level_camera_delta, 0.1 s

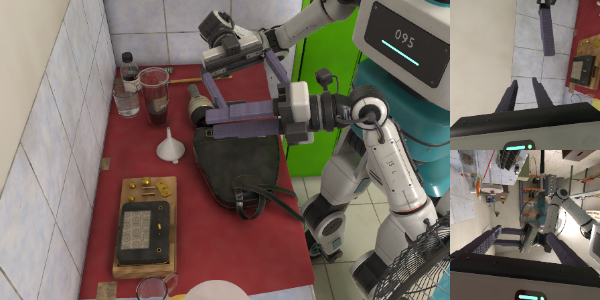R 71 568 699, 35 7 -93, 93 -16 34, 128. L -10 535 587, -97 23 8, 25 93 25, 40. Base. Camera 982, 1 72 70, 100 -1 0

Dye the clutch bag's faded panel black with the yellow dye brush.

R500500500 L500500500 B503500496
